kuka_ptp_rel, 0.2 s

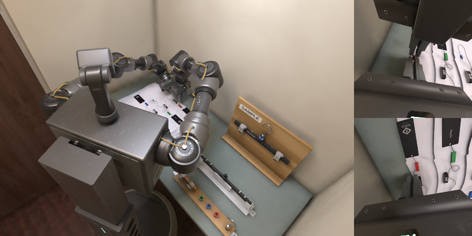R joints 98 -1 -113 67 -71 16 95, 595 -50 47, 0 0 -100, -89 46 0, 5. L joints 84 2 -120 40 -27 67 -135, 608 -25 36, -37 -73 -57, -89 46 0, 5. Torso joints 719. Base. Camera -301 -364 1005, 60 22 -77, 38 -92 3

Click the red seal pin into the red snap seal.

R: PTP_REL {A1 -0.05, A2 -0.21, A3 -0.09, A4 -0.38, A5 0.00, A6 0.05, A7 -0.04}
R: GRIP(27.8)
L: GRIP(0.0)
